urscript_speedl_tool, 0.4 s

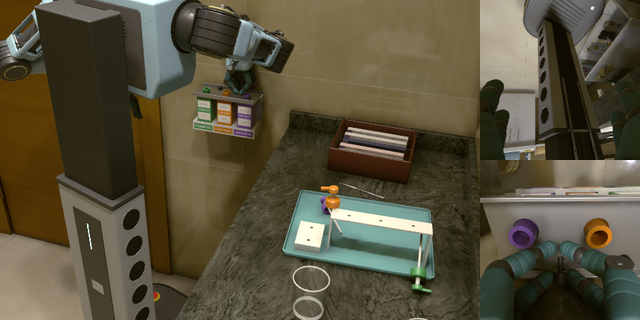R 9 703 1671, 4 99 12, -94 0 33, 2, tips 19 -11 129, 19 7 128, -19 14 131, -19 -14 131. L -369 720 1489, 7 82 -56, 99 -13 -7, 112, tips 19 66 131, 19 -66 131, -19 -66 131, -19 66 131. Base. Camera 1644, 1 51 86, 100 -1 0

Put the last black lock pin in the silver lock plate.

speedl(in_tool([0.005, 0.000, -0.004, 0.00, 0.00, 0.00]), a=5) # right
rq_move(240) # right
set_thumb([0.000, -0.003, 0.001]) # right
set_index([0.000, 0.009, 0.005]) # right
set_middle([0.000, 0.008, 0.004]) # right
set_ring([0.000, -0.008, 0.004]) # right
speedl(in_tool([0.000, 0.000, 0.000, 0.00, 0.00, 0.00]), a=5) # left
rq_move(0) # left
set_thumb([0.000, 0.000, 0.000]) # left
set_index([0.000, 0.000, 0.000]) # left
set_middle([0.000, 0.000, 0.000]) # left
set_ring([0.000, 0.000, 0.000]) # left
set_base([0.000, 0.000, 0.000])
